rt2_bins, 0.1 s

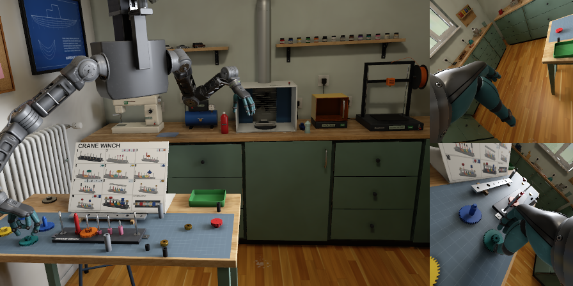R 313 -633 43, -1 -1 -100, 49 87 -1, 36, tips 15 21 124, 24 72 125, 6 72 125, -10 40 66. L 303 438 309, 0 0 -100, -100 0 0, 96, tips 15 12 123, 21 -106 124, 4 -106 125, -13 -107 122. Base. Camera 1612 -774 660, -76 59 -28, 63 78 -5

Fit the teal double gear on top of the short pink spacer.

0 128 128 124 128 128 128 158 128 128 128 128 128 128 128 128 128 128 128 128 128 128 128 128 128 128 0 128 128 128 128 128 128 128 128 128 128 128 128 128 128 128
